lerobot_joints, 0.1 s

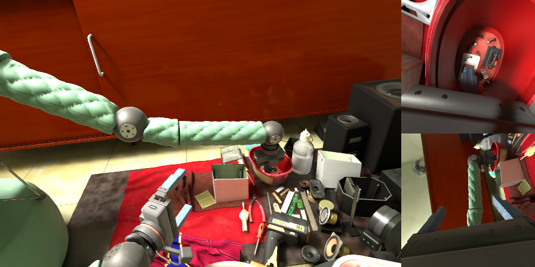R joints 3 13 -13 115 79 -46 34, 694 -39 304, 51 86 0, 0 0 -100, 110. L joints 52 0 7 29 -10 -81 98, 1004 299 30, -2 8 -100, 98 19 0, 0. Torso joints 115. Camera 756 -497 749, -1 85 -52, 99 -6 -10
{"right_j1.pos": 3.2, "right_j2.pos": 13.2, "right_j3.pos": -12.8, "right_j4.pos": 114.7, "right_j5.pos": 79.2, "right_j6.pos": -46.1, "right_j7.pos": 34.2, "right_grip.pos": 100, "left_j1.pos": 52.0, "left_j2.pos": 0.5, "left_j3.pos": 7.3, "left_j4.pos": 29.1, "left_j5.pos": -10.0, "left_j6.pos": -81.3, "left_j7.pos": 97.6, "left_grip.pos": 0, "t1.pos": 114.7}

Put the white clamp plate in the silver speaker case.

{"right_j1.pos": 3.2, "right_j2.pos": 13.2, "right_j3.pos": -12.8, "right_j4.pos": 114.7, "right_j5.pos": 79.3, "right_j6.pos": -46.1, "right_j7.pos": 34.2, "right_grip.pos": 100, "left_j1.pos": 52.4, "left_j2.pos": 0.6, "left_j3.pos": 7.3, "left_j4.pos": 27.9, "left_j5.pos": -10.0, "left_j6.pos": -80.4, "left_j7.pos": 97.6, "left_grip.pos": 0, "t1.pos": 114.7}
